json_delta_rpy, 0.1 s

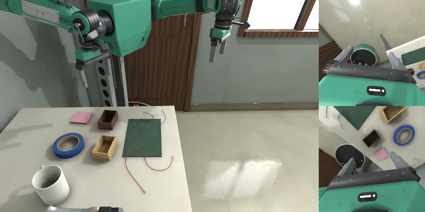R 362 -493 225, 0 0 -100, 0 -100 0, 110. L 680 -62 251, 0 0 -100, 0 -100 0, 110. Camera 945 -918 600, -45 66 -60, 82 57 1

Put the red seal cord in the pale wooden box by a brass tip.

{"right": {"position": {"x": 0.5, "y": -0.2, "z": -0.2}}, "left": {"position": {"x": 0.3, "y": 0.6, "z": 0.0}}}
